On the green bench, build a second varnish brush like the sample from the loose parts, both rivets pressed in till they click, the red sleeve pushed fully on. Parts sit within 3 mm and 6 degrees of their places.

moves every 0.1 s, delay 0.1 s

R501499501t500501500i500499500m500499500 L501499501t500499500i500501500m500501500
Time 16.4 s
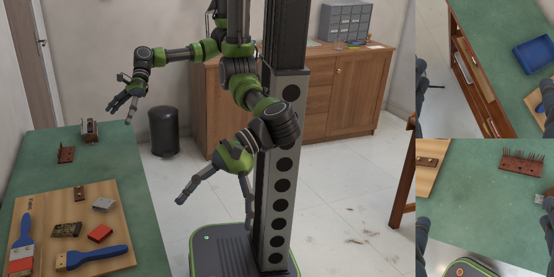C527 R421631559447574458441503581126t500425646i512574647m488574647e520580629 L504618403465570438407477527126t500575645i512426647m488426647e524580518

R499494506500501500500t500509500i500491500m500491500 L492499504500502500500t500491500i500509500m500509500
R497486515500503501500t500512500i500488500m500488500 L479498508500506499500t500488500i500512500m500512500
R494476526500506501500t500511499i500489499m500489499 L462498513499510499500t500489500i500511500m500511500
R492468535500508502500t500510499i500490499m500490499 L450497518499513498500t500489500i500511500m500511500
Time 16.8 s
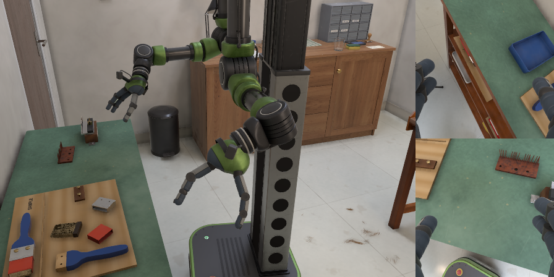C527 R421628561445573460443503582111t500435646i512563647m488563647e521580629 L500618404463570439408477531112t500565646i512436647m488436647e524580518

R490463542500509502500t500511500i500489500m500489500 L442497523499515498500t500489500i500511500m500511500
R489463547500510502500t500512500i500488500m500488500 L440496527499517498500t500489500i500511500m500511500
R488467550500511502500t500512500i500488500m500488500 L440495530499517498500t500489500i500511500m500511500
R488472552501512502500t500512500i500488500m500488500 L442495532499517498500t500489500i500511500m500511500
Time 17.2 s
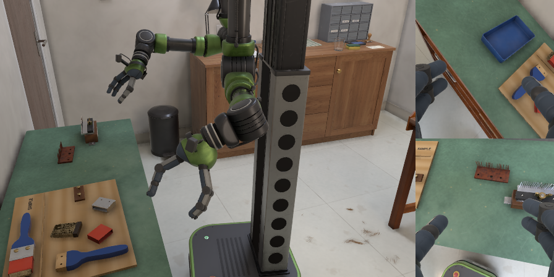C527 R417616576440572465452502588084t500449645i512550647m488550647e526579629 L480617412454570445414481547086t500552646i512449647m488449647e524580520

R489478548501511502500t500505500i500496500m500496500 L444496536499517498500t500495500i500504500m500504500
R491485540501509502500t500519498i500486499m500486499 L446496538498517498500t500489499i500508499m500508499
R494491527500506502500t500505500i500496500m500496500 L448496542498517499500t500497500i500504500m500504500
R497495514500504501500t500518497i500485498m500485498 L450496544498517499500t500494500i500505500m500505500
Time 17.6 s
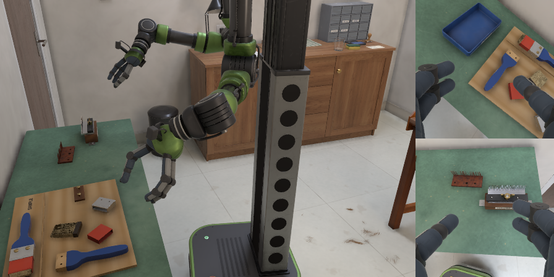C527 R413609592435571474463501593056t500464645i512537646m488537646e529579627 L460616425447571454424484563065t500541646i512459646m488459646e525580522

Rt500494501i500503501m500503501 L452495547498518499500t500481496i500516498m500516498
L455495549498518499500t500501500i500501500m500501500
Ri500507501m500507501 L458495551498518499500t500506500
Rt500496500 L461496553498517499500i500493501m500493501
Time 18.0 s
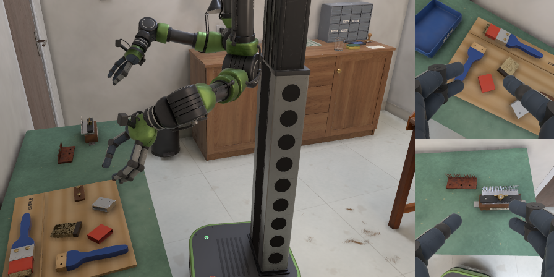C527 R412608594434571475465500594058t500462646i512537647m488537647e529579627 L443615441440571464439488578050t500533645i512466646m488466646e528580524

L463496556498517499500
L466495558498517499500
L470494560498518499500
L473494561498518499500
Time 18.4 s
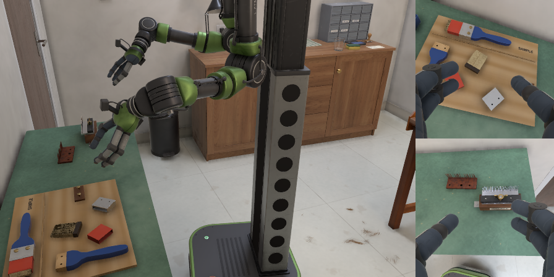C527 R412608594434571475465500594062t500460645i512539647m488539647e529579627 L430613461435571474455491589061t500540645i512462647m488462647e530580524

L477494562498518500500
L480495563498518500500
L484495565498518500500
L486494566498518500500
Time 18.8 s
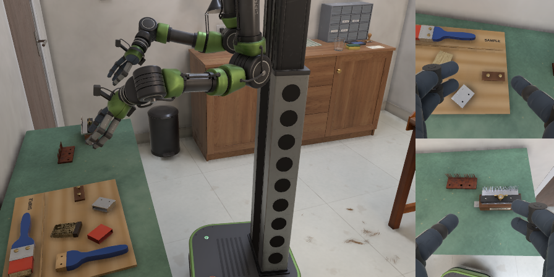C527 R412608594434571475465500594062t500460645i512539647m488539647e529579627 L421612483432572486475494597062t500540645i512462647m488462647e534579524

L490494566498518501500
L494494566498518501500
L498494566498518501500
L501494567498518501500
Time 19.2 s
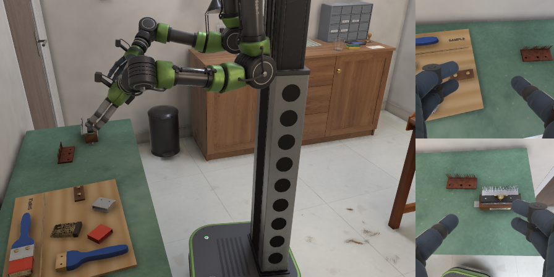C527 R412608594434571475465500594062t500460645i512539647m488539647e529579627 L418610506430571499496497600062t500540645i512461647m488461647e537579522

L504494560498516501500
L505495550499513501500
L504496533499509500500
L502498518500505500500
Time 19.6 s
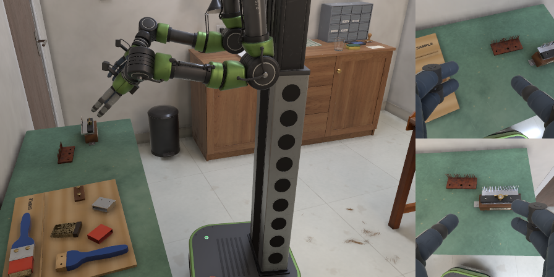C527 R412608594434571475465500594062t500460645i512539647m488539647e529579627 L419608526430571509514500599062t500540645i512461647m488461647e540579520

hold
hold
hold
hold
hold
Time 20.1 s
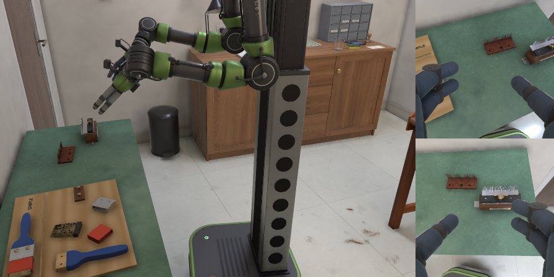C527 R412608594434571475465500594062t500460645i512539647m488539647e529579627 L419608529430571512516500599062t500540645i512461647m488461647e539579519

L502499500
R502499501
hold
L502499500
hold
R501499500
hold
B500501500
B501506503
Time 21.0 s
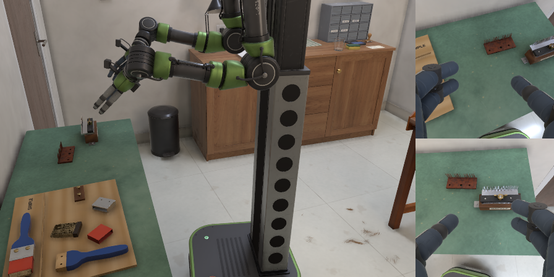C527 R413608594434571475465500594062t500460645i512539647m488539647e529579627 L419608529430571512516500599062t500540645i512461647m488461647e540579519

B504516508
B506528513
B508540518
B509549523
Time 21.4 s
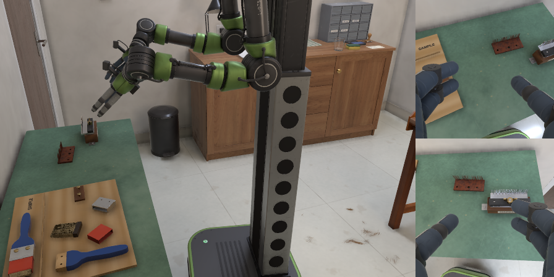C527 R411608585434570473463501593062t500460645i512539647m488539647e527579621 L420608520430571509514501599062t500540645i512461647m488461647e540579513

B511556526
B512561528
B512565530
B512566531
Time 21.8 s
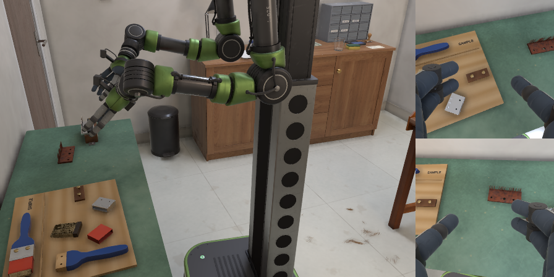C527 R409608549437571469456500590062t500460645i512539647m488539647e522579597 L422608485430571504506500600062t500540645i512461647m488461647e542579491

B512565531
B512561529
B511556526
B509549523
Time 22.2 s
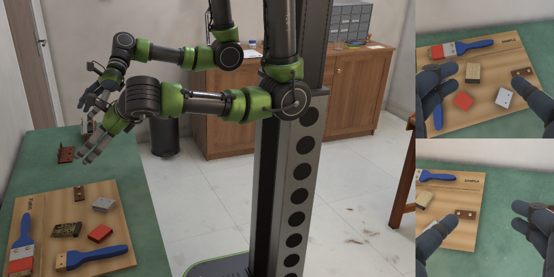C527 R409608511440571463448500586062t500460645i512539647m488539647e518579568 L428608448429571498498500600062t500540645i512461647m488461647e548579464

B508541519
B506531515
B504520509
hold
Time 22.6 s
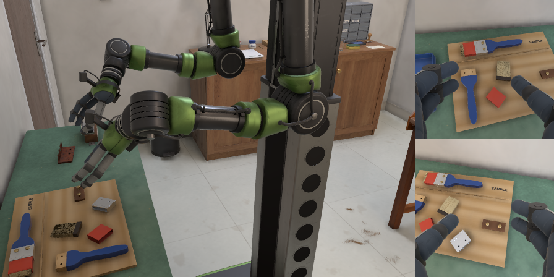C527 R412608488442571460444500583062t500460645i512539647m488539647e517579549 L433608426429571495493500600062t500540645i512461647m488461647e552579447

hold
hold
R503507500500496500500t500499500i500501500m500501500 L494497498t500499501 B500501500
R506515493501491501500 L488496489
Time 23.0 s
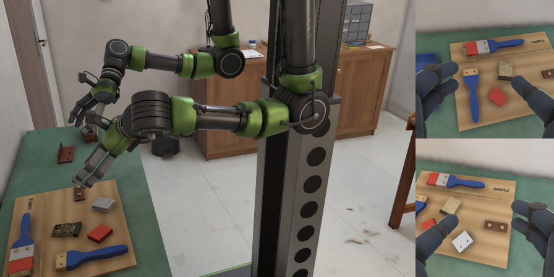C527 R411608488442571460444501583062t500460645i512539647m488539647e517579547 L433608427430571494492500600062t500540645i512461647m488461647e553579445

R510525487502486502500 L479496481
R511531484503483502500 L475499478
R512536485503480502500 L475501481
R512538487503479502500 L481503487
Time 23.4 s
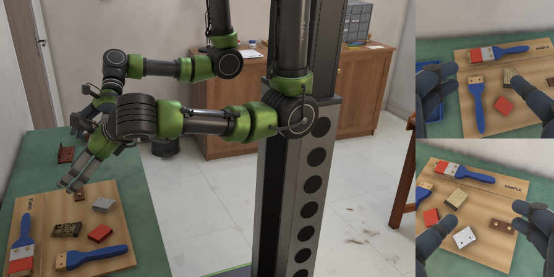C527 R415617483448571453431497572063t500459645i512540647m488540647e515579546 L426607420429571495492500600061t500539646i512461647m488461647e546580442

R512540488502479503500 L489502494
R513542488502479503500
R513544486502479503500
R513545485502479503500
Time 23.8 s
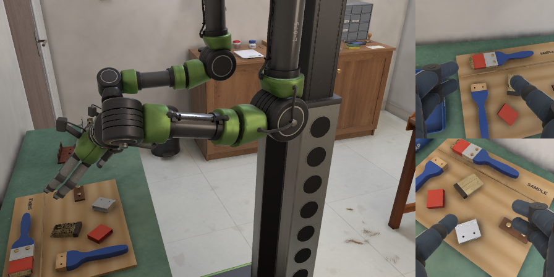C527 R419631478458570442415493552064t500459645i512540647m488540647e510580545 L422608417430571494492500600061t500539646i512461647m488461647e540580439

R512546485502480503500
R512546486502481503500
R510539489501483503500
R508530492501487502500
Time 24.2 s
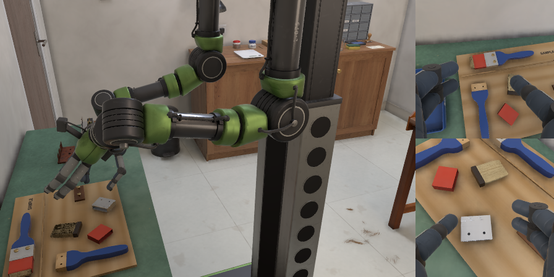C527 R423647473471570435405489531064t500459645i512540647m488540647e501580542 L422608417430571494492500600061t500539646i512461647m488461647e540580439

R505517496501492501500
hold
hold
R501500500500500500500
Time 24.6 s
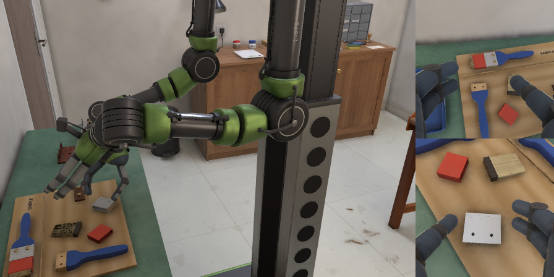C527 R424653471476570433403487521064t500459645i512540647m488540647e496580540 L422608417430571494492500600061t500539646i512461647m488461647e540580439

hold
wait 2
R501499501
R501503500
R501511500
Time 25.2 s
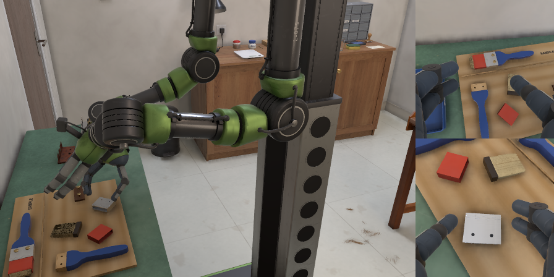C527 R424654471476570433403487521064t500459645i512540647m488540647e496580540 L422608417430571494492500600061t500539646i512461647m488461647e540580439

R501518499
R501521500
R501517500
hold
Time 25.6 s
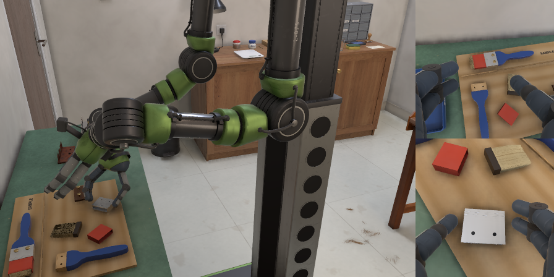C527 R424660470476570433403487521064t500459645i512540647m488540647e494580539 L422608417430571494492500600061t500539646i512461647m488461647e540580439

hold
hold
hold
Rt500508500i500495500m500495500
Rt500510500
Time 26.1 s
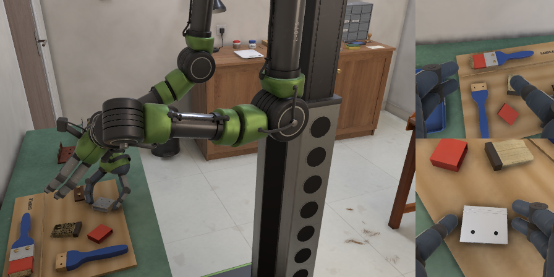C527 R425661471476570433403487521063t500459645i512540647m488540647e493580539 L422608417430571494492500600061t500539646i512461647m488461647e540580439

Rt500505500i500495500m500495500
Rt500504500i500495500m500495500
Ri500495500m500495500
Rt500504499i500497499m500497499
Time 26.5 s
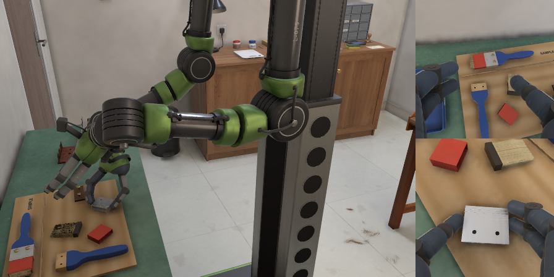C527 R425661470476570433403487521049t500467646i512533647m488534647e493580539 L422608417430571494492500600061t500539646i512461647m488461647e540580439

Rt500509498i500495499m500494499
Rt500513497i500492498m500490498
Rt500512497m500489498
Rt500512497i500494498m500486497
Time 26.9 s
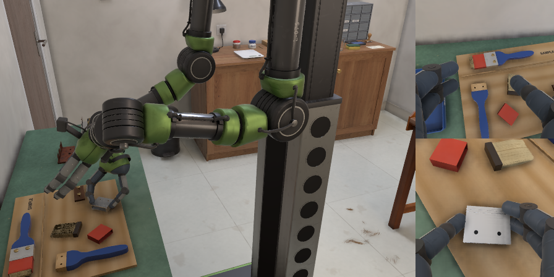C527 R425661470476570433403487521042t500471645i512526645m488535647e493580539 L422608417430571494492500600061t500539646i512461647m488461647e540580439

Rt500509498i500497500m500487498
Rt500507499i500500501m500489498
Rt500505500i500502501m500490499
Rt500503500i500504501m500491499
R501494500t500502500i500505501m500493499
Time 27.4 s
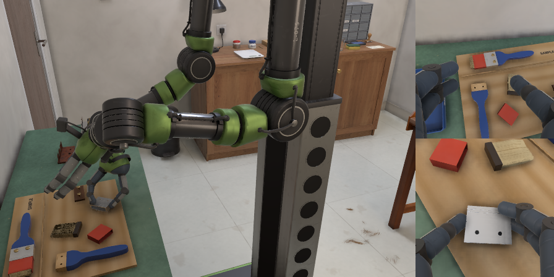C527 R425661470476570433403487521041t500471645i512524645m488535647e493580539 L422608417430571494492500600061t500539646i512461647m488461647e540580439

R501484501t500502500m500494499
R504476495t500501500i500503500
R510472486
R516479473500500501500t500503499m500492499
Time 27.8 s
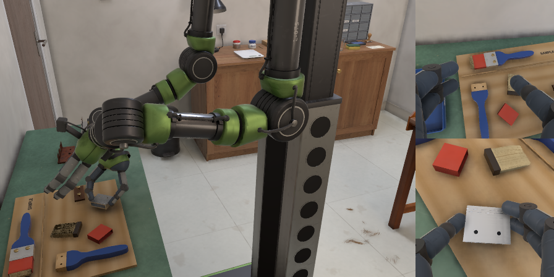C527 R425657470476571433403487521045t500470646i512528646m488535647e495580540 L422608417430571494492500600061t500539646i512461647m488461647e540580439

R523492463t500506499i500498500m500491499
R524504461500501502500t500508498i500496499m500490498
R521510466t500509498
R514510478t500507499i500498500m500491499
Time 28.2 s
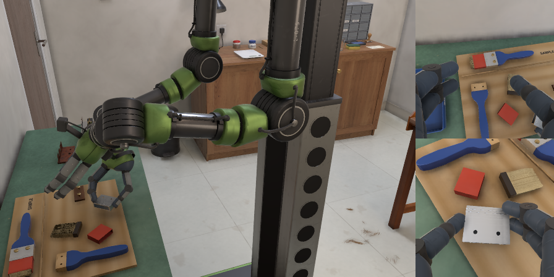C527 R431653459475571434403486522044t500470645i512527646m488534647e498580540 L422608417430571494492500600061t500539646i512461647m488461647e540580439

R507506489t500506499i500500501m500492499
Rt500504499i500501500m500492499
Rt500503499i500502500m500493499
Rt500502499i500503500m500494499
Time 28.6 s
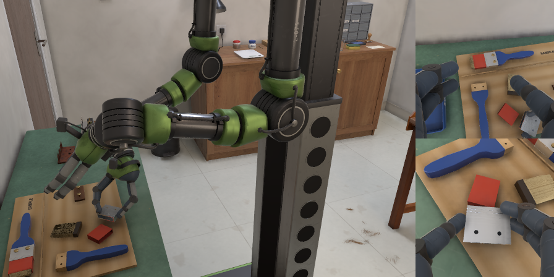C527 R434656453474570434404485522043t500471645i512526646m488535647e497580539 L422608417430571494492500600061t500539646i512461647m488461647e540580439

Rt500502500
R501502500t500506499i500499500m500491498
R500508500500499500500t500509498i500496499m500488498
R500513500t500511498i500495499m500488498
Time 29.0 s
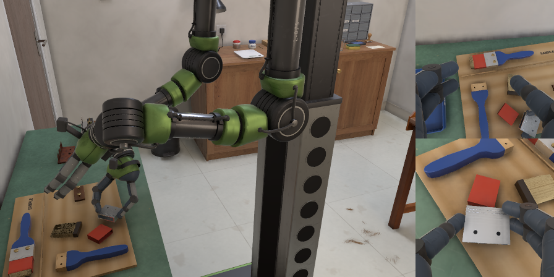C527 R434656453474570434404485522044t500470645i512528646m488534647e497580539 L422608417430571494492500600061t500539646i512461647m488461647e540580439

R500515500t500509498m500489498
R501512501t500507499i500500501m500490499
Rt500504499i500502501m500492499
R501502501t500503500i500504501m500493499
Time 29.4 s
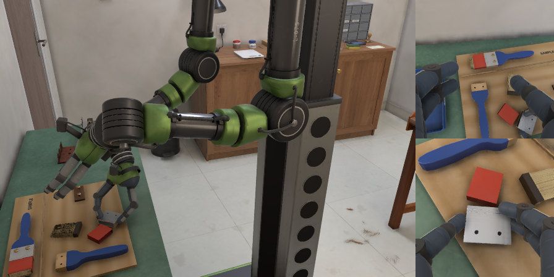C527 R434661453475570434403485521042t500471645i512525646m488535647e495580538 L422608417430571494492500600061t500539646i512461647m488461647e540580439

Rt500502500m500493499
Rt500502500i500503500m500494499
hold
Rt500501500i500501500m500497500
Rt500501500i500499500m500501500
Rt500499500i500501500m500502500
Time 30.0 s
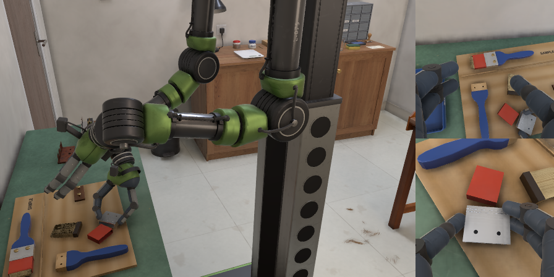C527 R434661453475570434403485521045t500470646i512529646m488535647e495580538 L422608417430571494492500600061t500539646i512461647m488461647e540580439

Rt500497500i500502500m500503500
Rt500496500i500504500m500504500
Rt500491500i500510500m500507500
Rm500504500
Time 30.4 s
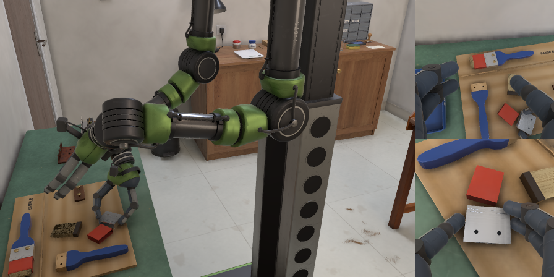C527 R434661453475570434403485521050t500467646i512530646m488538647e495580538 L422608417430571494492500600061t500539646i512461647m488461647e540580439

Rt500494500m500500499
Rt500495500m500498500
Ri500502501
Rt500496500
hold
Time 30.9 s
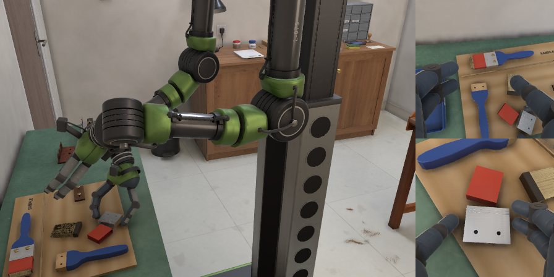C527 R434661453475570434403485521063t500459646i512540647m488540647e495580538 L422608417430571494492500600061t500539646i512461647m488461647e540580439

R501495500
R501487500
R501479500t500499500
R501476500t500501500
R501480501t500502500
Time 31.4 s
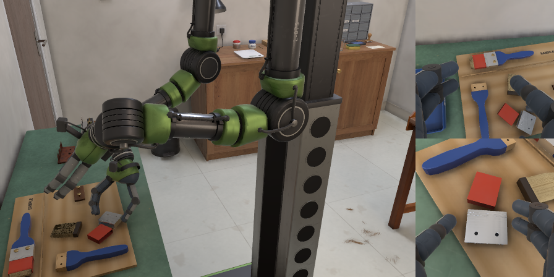C527 R434657453475570434403485521066t500457646i512540647m488540647e496580539 L422608417430571494492500600061t500539646i512461647m488461647e540580439

R501488501
hold
hold
hold
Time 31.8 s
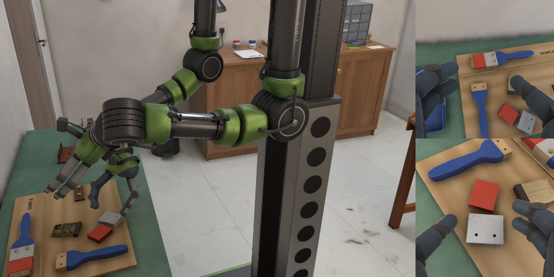C527 R434653453475570434403485521064t500459646i512540647m488540647e498580540 L422608417430571494492500600061t500539646i512461647m488461647e540580439

hold
R498498499500504500500 L494497498
R496497498501509500500t500505499i500496499m500496499 L485495495
R493496496501514500500t500502500i500498500m500498500 L474495491
R491496495502518499500t500506499i500495499m500495499 L468498489
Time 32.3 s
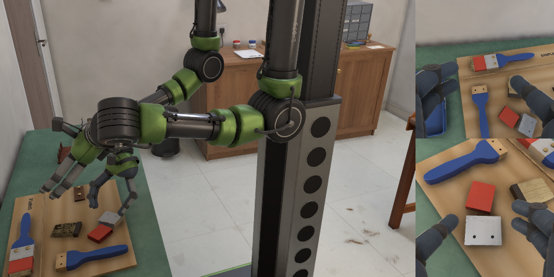C527 R433652453471571436405485527060t500461645i512538647m488538646e499580540 L419607416430571494492500600061t500539646i512461647m488461647e538580438

R489496494502520499500t500499500i500501500m500501500 L469501489
R489496494502522498500i500501500m500501500 L476503491
R489495494501522498500 L486502495
R489496495501522498500
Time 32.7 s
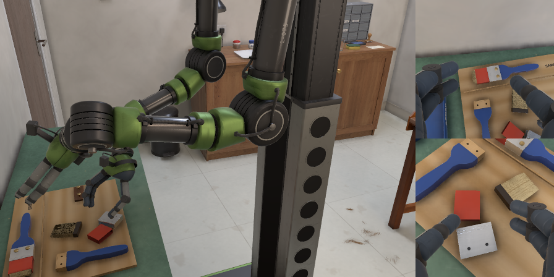C527 R429651451458573447414486549059t500462645i512538646m488537646e500580541 L409608413430571495492500600061t500539646i512461647m488461647e528580434

R489497495501521499500
R489498494502521499500
R488499493501522498500
R487499493501522498500
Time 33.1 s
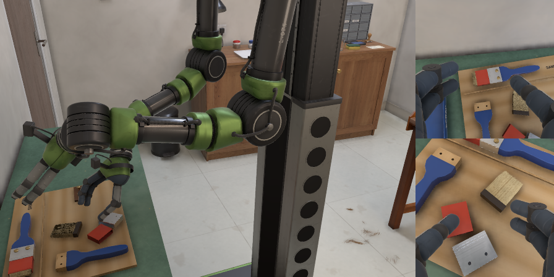C527 R424651449447575460429486569060t500461645i512538646m488538646e501580541 L408608412430571494492500600061t500539646i512461647m488461647e527579433

R488501494501522498500
R488502494501521498500
R489503495501521498500
R488502494500521497500
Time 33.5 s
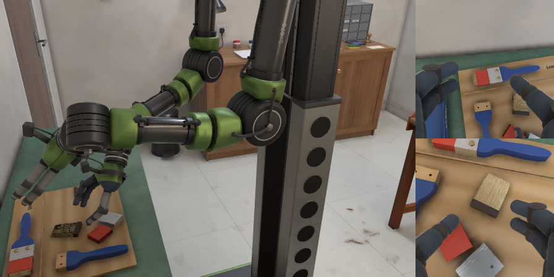C527 R419651447441577476449487585060t500461645i512538646m488538646e498580538 L408608412430571494492500600061t500539646i512461647m488461647e527579433

R489503494500522497500
R488503494500521497500
R490503495500518498500
R492502496500514499500
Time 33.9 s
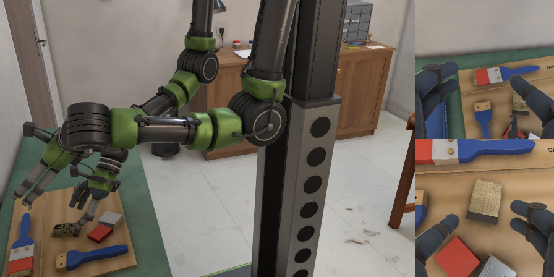C527 R415653445439579492471488595060t500461645i512538646m488538646e494579533 L408608412430571494492500600061t500539646i512461647m488461647e527579433

hold
R499500500500504500500
hold
hold
